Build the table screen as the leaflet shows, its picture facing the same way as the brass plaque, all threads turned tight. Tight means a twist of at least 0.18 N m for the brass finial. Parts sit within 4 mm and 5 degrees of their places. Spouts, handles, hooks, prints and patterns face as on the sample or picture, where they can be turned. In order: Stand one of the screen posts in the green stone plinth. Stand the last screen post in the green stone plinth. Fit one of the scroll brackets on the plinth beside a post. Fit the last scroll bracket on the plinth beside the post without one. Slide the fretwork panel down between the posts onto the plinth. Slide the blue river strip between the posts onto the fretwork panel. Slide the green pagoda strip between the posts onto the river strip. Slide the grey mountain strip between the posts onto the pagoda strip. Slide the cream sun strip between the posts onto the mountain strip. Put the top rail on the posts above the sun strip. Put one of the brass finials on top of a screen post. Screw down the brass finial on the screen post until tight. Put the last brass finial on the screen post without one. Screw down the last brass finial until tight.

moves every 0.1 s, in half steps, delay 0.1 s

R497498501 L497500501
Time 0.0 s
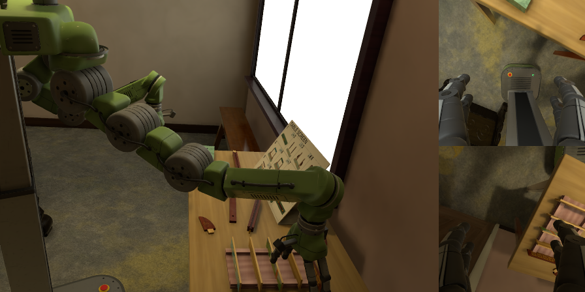C525 R562657403500600500453500589126t518426647i518574647m482574647r482426647e492604434 L449657567500600500546500411126t518574647i518426647m482426647r482574647e378620553

R489492503
R478486506499502502500
R460476510500502504500
R444466515501504507500
R446466516
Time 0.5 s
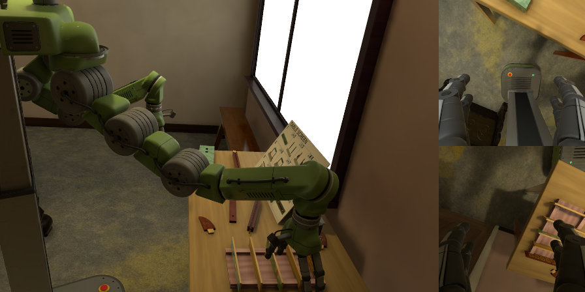C525 R557654404498600500455499589126t518426647i518574647m482574647r482426647e490608434 L450657567500600500546500411126t518574647i518426647m482426647r482574647e378620553

R461474513501504503500
R473482508501502503500
hold
R492496502501500503500
hold
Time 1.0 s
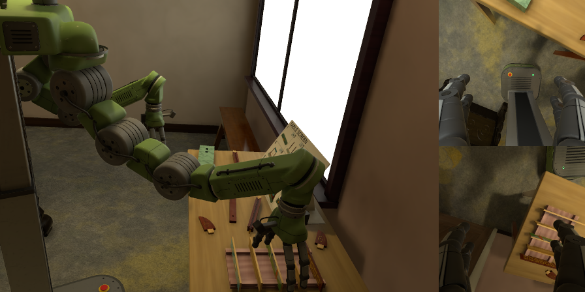C525 R549649406496600500457498590126t518426647i518574647m482574647r482426647e485612436 L449657567500600500546500411126t518574647i518426647m482426647r482574647e378620553

hold
hold
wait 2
R495494502
hold
R495496502
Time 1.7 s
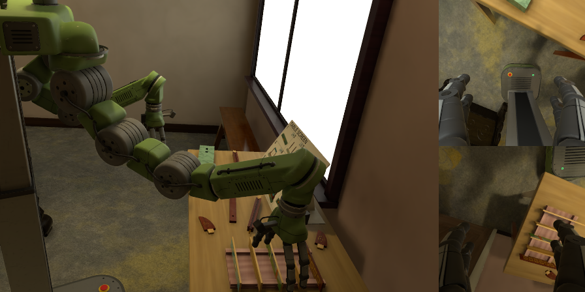C525 R549649406495600500457498590126t518426647i518574647m482574647r482426647e485611436 L449657567500600500546500411126t518574647i518426647m482426647r482574647e378620553

hold
hold
hold
B503501498
B512503494
B524506488
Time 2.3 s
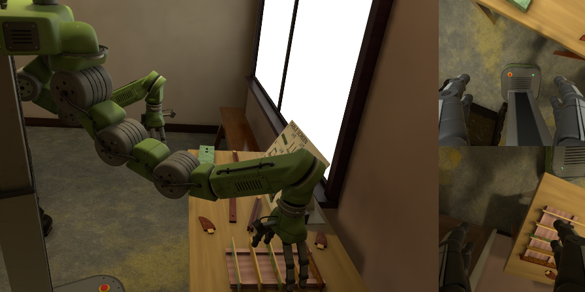C525 R549649406495600501457498590126t518426647i518574647m482574647r482426647e485611436 L450656567500600500546500411126t518574647i518426647m482426647r482574647e379620553

B535509482
B544511477
B550512474
B553512473
B552512473
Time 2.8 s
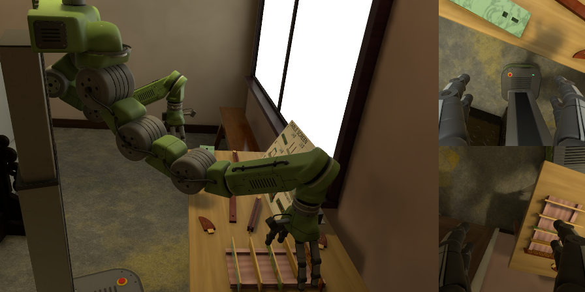C525 R558649408495600501464498593126t518426647i518574647m482574647r482426647e495611442 L472657576500600500539500408126t518574647i518426647m482426647r482574647e397620566

B548511475
B542510478
B533508483
B522505489
hold
